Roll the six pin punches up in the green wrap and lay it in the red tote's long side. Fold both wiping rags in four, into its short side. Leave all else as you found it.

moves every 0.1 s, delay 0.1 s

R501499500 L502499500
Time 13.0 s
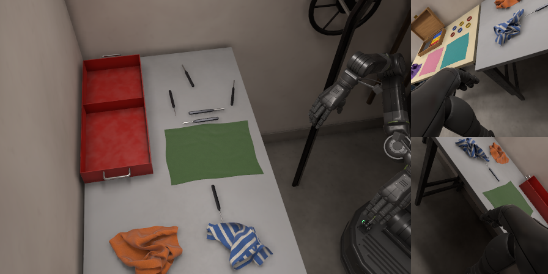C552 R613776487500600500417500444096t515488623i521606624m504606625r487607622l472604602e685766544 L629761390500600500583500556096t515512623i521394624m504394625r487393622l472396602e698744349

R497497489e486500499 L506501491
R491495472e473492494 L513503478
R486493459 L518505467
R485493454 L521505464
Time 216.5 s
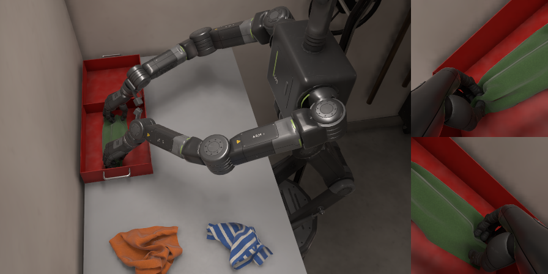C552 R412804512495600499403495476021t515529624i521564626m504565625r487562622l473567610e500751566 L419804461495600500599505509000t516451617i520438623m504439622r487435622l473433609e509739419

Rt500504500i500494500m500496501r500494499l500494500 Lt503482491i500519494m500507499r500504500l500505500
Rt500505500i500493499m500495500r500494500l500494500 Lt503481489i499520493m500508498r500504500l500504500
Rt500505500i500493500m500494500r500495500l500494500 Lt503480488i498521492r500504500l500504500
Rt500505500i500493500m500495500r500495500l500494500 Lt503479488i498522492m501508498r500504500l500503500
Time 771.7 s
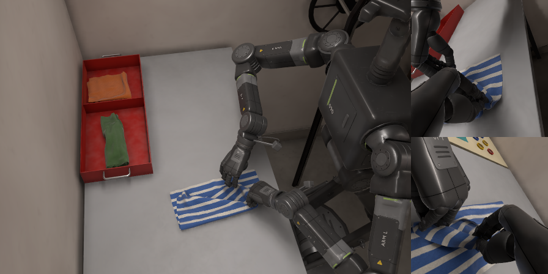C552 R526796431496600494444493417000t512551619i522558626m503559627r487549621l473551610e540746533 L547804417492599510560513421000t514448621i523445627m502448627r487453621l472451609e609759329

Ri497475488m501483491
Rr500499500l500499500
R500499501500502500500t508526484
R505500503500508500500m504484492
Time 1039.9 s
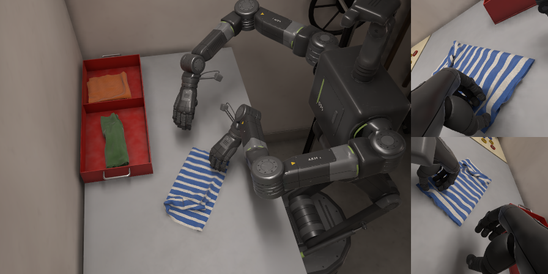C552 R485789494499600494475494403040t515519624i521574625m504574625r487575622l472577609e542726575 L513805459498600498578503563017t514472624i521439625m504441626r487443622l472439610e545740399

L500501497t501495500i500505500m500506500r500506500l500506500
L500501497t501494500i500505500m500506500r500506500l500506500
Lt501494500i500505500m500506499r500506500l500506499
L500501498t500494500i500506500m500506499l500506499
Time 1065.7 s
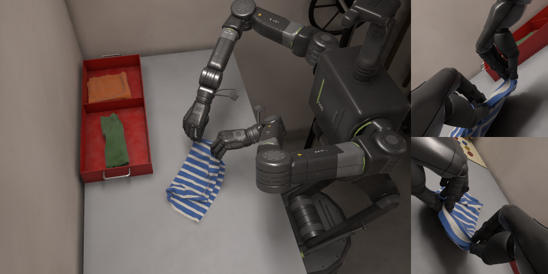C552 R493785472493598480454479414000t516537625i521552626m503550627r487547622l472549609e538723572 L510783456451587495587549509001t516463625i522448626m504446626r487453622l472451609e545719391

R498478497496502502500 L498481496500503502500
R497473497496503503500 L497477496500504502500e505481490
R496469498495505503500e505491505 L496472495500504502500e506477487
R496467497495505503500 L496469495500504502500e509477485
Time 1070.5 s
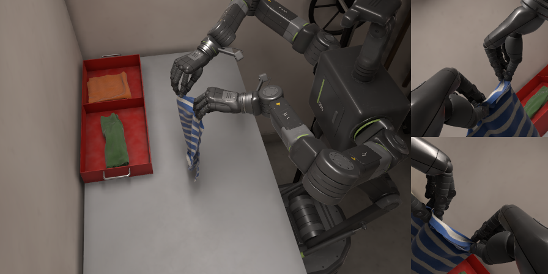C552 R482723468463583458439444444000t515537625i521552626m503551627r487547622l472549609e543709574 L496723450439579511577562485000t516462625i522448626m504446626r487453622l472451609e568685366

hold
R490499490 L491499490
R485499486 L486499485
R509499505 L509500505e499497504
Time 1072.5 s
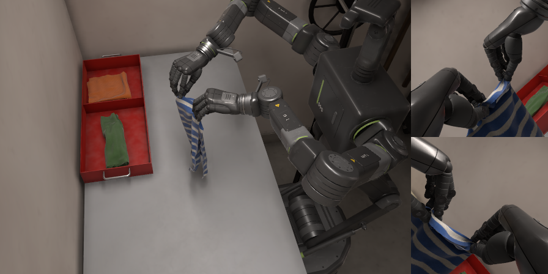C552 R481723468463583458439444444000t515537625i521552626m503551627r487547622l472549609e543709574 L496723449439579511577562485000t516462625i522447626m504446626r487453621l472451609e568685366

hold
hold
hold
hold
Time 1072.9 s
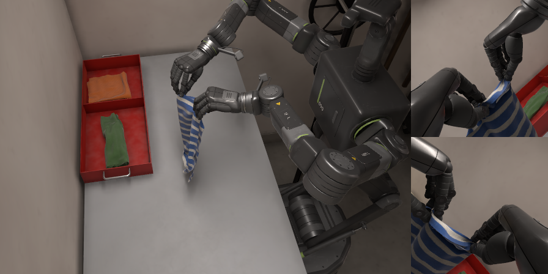C552 R482722468463583458439444444000t515537625i521552626m503551627r487547622l472549609e543709574 L496723450439579511577562485000t516462625i522447626m504446626r487453621l472451609e568685366

L502499499
hold
hold
hold
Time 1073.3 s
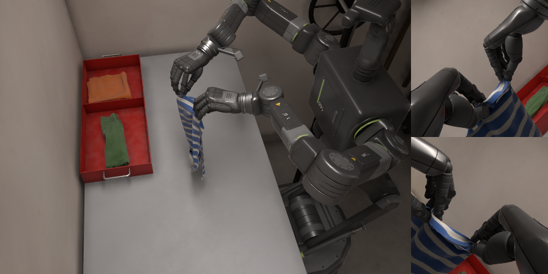C552 R482722468463583458439444444000t515537625i521552626m503551627r487547622l472549609e543709574 L496723450439579511577562485000t516462625i522447626m504446626r487453621l472451609e568685366

hold
hold
hold
hold
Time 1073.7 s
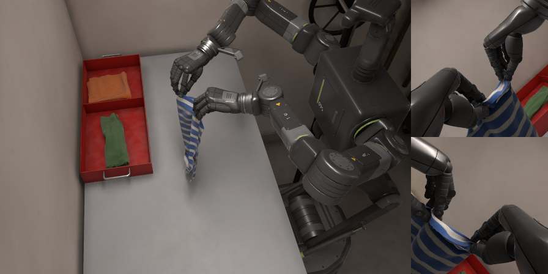C552 R481722468463583458439444444000t515537625i521552626m503551627r487547622l472549609e543709574 L496723450439579511577562485000t516462625i522447626m504446626r487453621l472451609e568685366

hold
hold
hold
hold
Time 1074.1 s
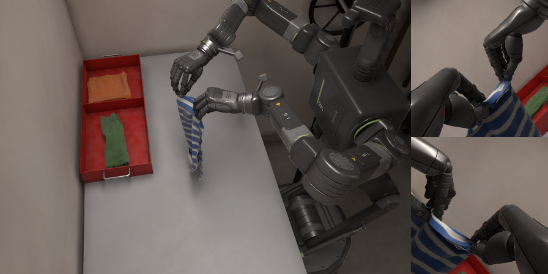C552 R482722468463583458439444444000t515537625i521552626m503551627r487547622l472549609e543709574 L496723450439579511577562485000t516462625i522447626m504446626r487453621l472451609e568685366

hold
hold
hold
hold
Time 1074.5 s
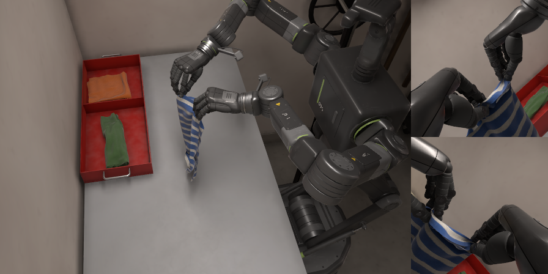C552 R482722468463583458439444444000t515537625i521552626m503551627r487547622l472549609e543709574 L496723450439579511577562485000t516462625i522447626m504446626r487453621l472451609e568685366

hold
hold
hold
hold
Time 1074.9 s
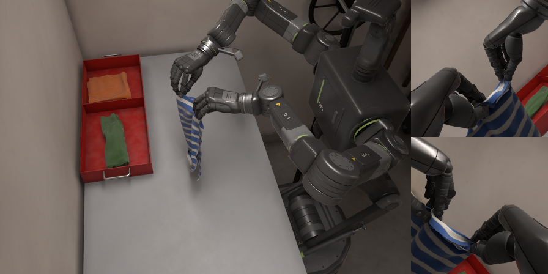C552 R482722468463583458439444444000t515537625i521552626m503551627r487547622l472549609e543709574 L496723450439579511577562485000t516462625i522447626m504446626r487453621l472451609e568685366

hold
hold
hold
R479499480 L480499481
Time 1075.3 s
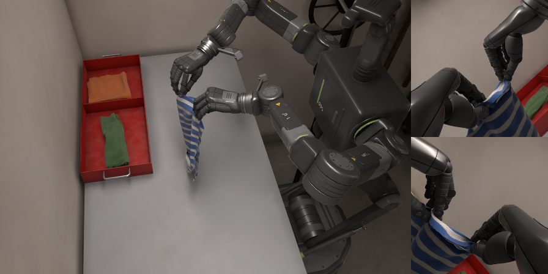C552 R482722468463583458439444444000t515537625i521552626m503551627r487547622l472549609e543709574 L496723450439579511577562485000t516462625i522447626m504446626r487453621l472451609e568685366

R467499469 L467499470e505511486
R501500497 L500500496e501499500
R552499543 L552499542e491481527
R567496559 L568497558e487477536
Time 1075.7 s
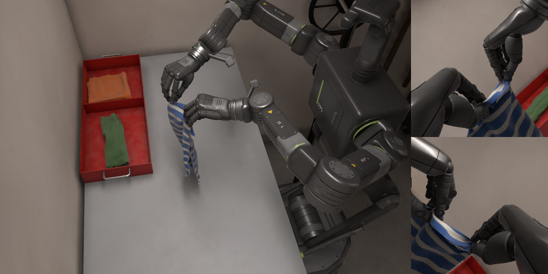C552 R481723467463583459438445444000t515537625i521552626m503551627r487547622l472549609e544710576 L496723449440579512578561486000t516462625i522447626m504446626r487453621l472451609e568685366

R515496514 L515496514e498497505
R450499457 L449499458e509519471
R426504431 L424503430e512526464
R480503475 L478503473e503507491
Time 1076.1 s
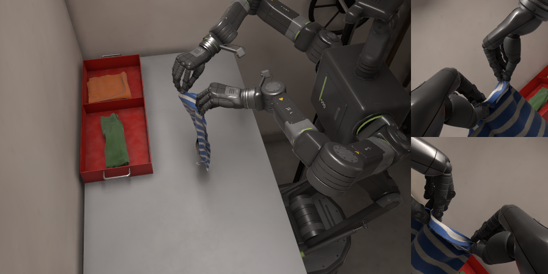C552 R474722462463583458439444444000t515537625i521552626m503551627r487547622l472549609e537708566 L489722444439579511577562485000t516462625i522447626m504446626r487453621l472451609e569688362

R547500539 L547500538e491483525
R579493575 L581494573e485473543
R533493533 L533494532e496491513
R462499469 L461498469e508517475
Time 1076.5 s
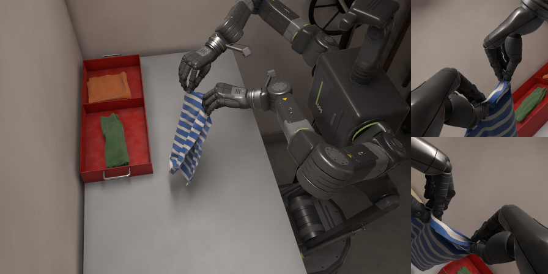C552 R491721477461582457439442445000t516537625i521552626m503551627r487547622l472549609e550711582 L507721459438578511576563484000t516462625i522447626m504446626r487453621l472451609e566682371

R421505426 L418503425e513528460
R465505461 L462506457e505512484
R535500527 L534502524e493487519
R582493577 L584494575e484472544
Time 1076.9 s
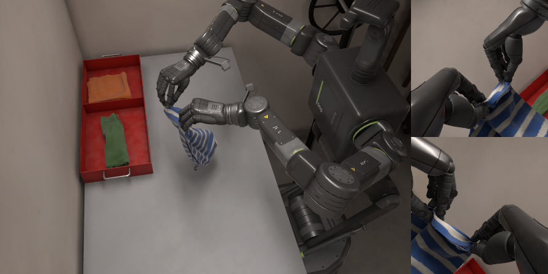C552 R477724462464584460438446443000t516537625i521552626m503550627r487547622l472549609e541709572 L491724444440579513578561486000t516462625i522447626m504446626r487453621l472451609e568686364

R546492546 L547493545e493487520
R474496482 L474497482e506512481
R419504427 L417503426e513529459
R451506448 L448506446e508515478
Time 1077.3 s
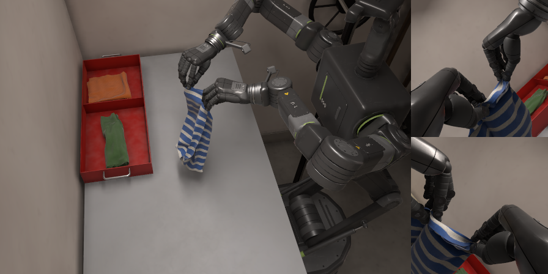C552 R477722466463582458439444444000t516537625i521552626m503551627r487547622l472549609e538708568 L493721448439578510577562485000t516462625i522447626m504446625r487453621l472451609e569687363

R523502513 L521503510e496491512
R579493574 L580495571e484474542
R558491558 L559492556e489484528
R488496494 L488496495e503508488
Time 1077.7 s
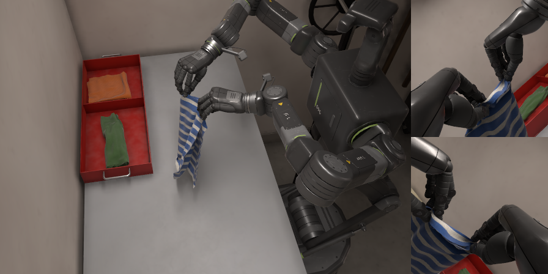C552 R492721477461582458439443445000t516537625i521552626m503551627r487547622l472549609e552711583 L507722458439578511577562484000t516462625i522447626m504447625r487453621l472451609e566682372

R425503433 L424502434e513527460
R440506439 L437506437e510519473
R508503500 L505505496e498496506
R570495563 L571497561e486476538
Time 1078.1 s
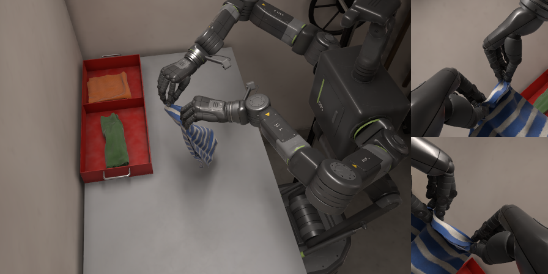C552 R474725459464584460438446443000t516537625i521552626m503551627r487547622l472549609e538708569 L488725441441579512578561487000t516462625i522447626m504447625r487453621l472451609e569688363

R559490559 L561492557e490482528
R506495510 L506495509e501502497
R470501472 L467501471
R472505469 L470505467
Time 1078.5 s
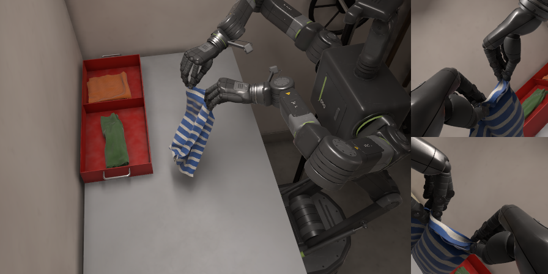C552 R485722472462582458439443445000t516537625i521552626m503551627r487547622l472549609e544709575 L500722454439578510577562485000t516462625i522447626m504447625r487453621l472451609e568685366

L488503484
hold
R507495509
hold
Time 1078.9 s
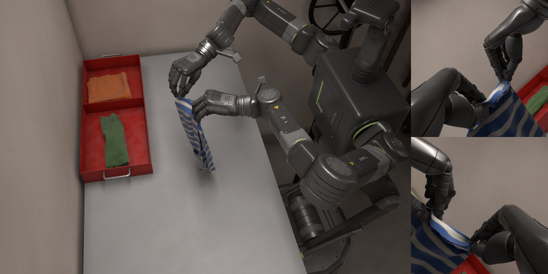C552 R482722468463583458439444444000t516537625i521552626m503551627r487547622l472549609e543709574 L497723449439579512577562485000t516462625i522447626m504447625r487453621l472451609e568686365

hold
hold
hold
hold
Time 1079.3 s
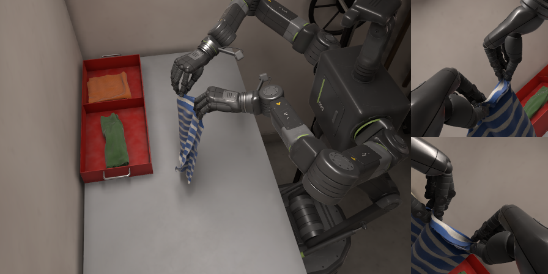C552 R481723468463583458439444444000t516537625i521552626m503551627r487547622l472549609e543709574 L496723450439579511577562485000t516462625i522447626m504447625r487453621l472451609e568686365

hold
hold
L502498500
hold
